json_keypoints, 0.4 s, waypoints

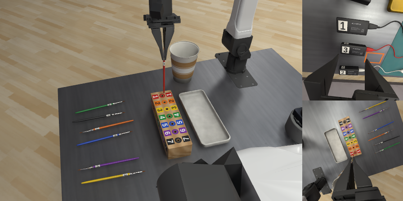R 341 -179 981, 4 33 -94, 99 -14 -1, 4. L 395 296 918, 4 2 -100, 4 100 2, 75. Camera 479 364 1360, -13 -71 -69, -98 21 -2
{"right": {"points": [336.8, -218.7, 1093.6, 329.7, -176.9, 980.7, 353.1, -180.3, 980.4]}, "left": {"points": [390.2, 294.0, 1037.6, 396.5, 343.7, 918.7, 393.0, 248.7, 916.8]}}

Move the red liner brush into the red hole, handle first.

{"right": {"points": [337.4, -220.6, 1091.1, 332.5, -179.1, 978.2, 352.3, -182.0, 978.0]}}
